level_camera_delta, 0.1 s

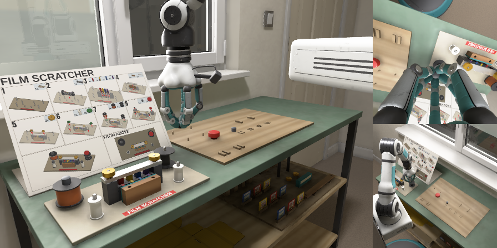R -19 203 685, 0 100 0, -100 0 -8, 12, tips 0 -14 146, 15 -5 146, 10 12 146, -8 11 146, -11 -4 146. Base. Camera 1103, -1 29 96, 100 2 0

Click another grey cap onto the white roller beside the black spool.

R495504451500499500488t500513493i483506490m488485489r512487490l516504490 B500500500
